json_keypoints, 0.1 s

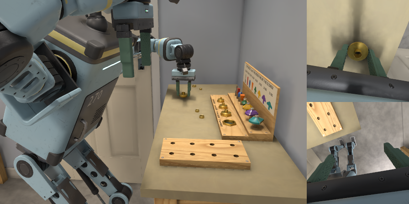R 348 -274 301, 1 -1 -100, 0 -100 1, 110. L 354 401 27, 0 0 -100, -100 3 0, 43. Base. Camera 509 -751 396, -25 91 -33, 97 25 -4
{"right": {"points": [347.7, -273.8, 421.3, 348.4, -209.5, 300.9, 348.5, -339.5, 301.7]}, "left": {"points": [354.2, 400.8, 146.6, 322.4, 401.6, 26.7, 385.3, 400.0, 26.6]}, "base": [0.0, 0.0, 0.000]}

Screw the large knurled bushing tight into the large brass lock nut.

{"right": {"points": [347.9, -274.4, 421.0, 348.7, -210.1, 300.7, 348.8, -340.1, 301.4]}, "left": {"points": [370.1, 377.6, 159.3, 343.3, 375.0, 39.4, 396.0, 379.9, 39.2]}, "base": [0.0, -0.2, 0.000]}
